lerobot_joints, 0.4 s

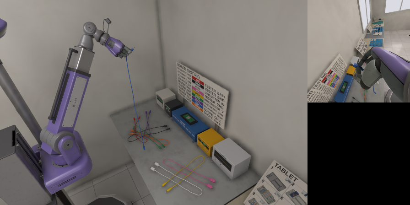R joints -23 138 92 -50 -104 107, 556 48 738, 75 3 -66, -5 -99 -11, 0, tips 18 38 104, 19 57 104, 7 33 70, -8 29 64, -17 31 56. Torso joints 697. Base. Camera 167 -891 1098, 37 73 -57, 85 -52 -12
{"j1.pos": -23.3, "j2.pos": 138.0, "j3.pos": 92.4, "j4.pos": -50.4, "j5.pos": -104.3, "j6.pos": 107.1, "grip.pos": 0, "thumb_x.pos": 17.9, "thumb_y.pos": 38.1, "thumb_z.pos": 104.5, "index_x.pos": 18.9, "index_y.pos": 57.0, "index_z.pos": 104.4, "middle_x.pos": 6.9, "middle_y.pos": 32.5, "middle_z.pos": 69.6, "ring_x.pos": -7.7, "ring_y.pos": 28.9, "ring_z.pos": 64.2, "little_x.pos": -16.7, "little_y.pos": 31.1, "little_z.pos": 56.4, "t1.pos": 697.2, "forward.pos": 0.0, "left.pos": 0.0, "turn_left.pos": 0.0}

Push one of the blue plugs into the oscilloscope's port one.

{"j1.pos": -23.3, "j2.pos": 138.0, "j3.pos": 92.4, "j4.pos": -50.4, "j5.pos": -104.3, "j6.pos": 107.1, "grip.pos": 0, "thumb_x.pos": 20.9, "thumb_y.pos": 59.3, "thumb_z.pos": 82.4, "index_x.pos": 22.4, "index_y.pos": 40.4, "index_z.pos": 94.2, "middle_x.pos": 6.9, "middle_y.pos": 32.7, "middle_z.pos": 69.5, "ring_x.pos": -8.0, "ring_y.pos": 29.2, "ring_z.pos": 62.6, "little_x.pos": -16.6, "little_y.pos": 31.2, "little_z.pos": 57.6, "t1.pos": 697.2, "forward.pos": 0.0, "left.pos": 0.0, "turn_left.pos": 0.0}
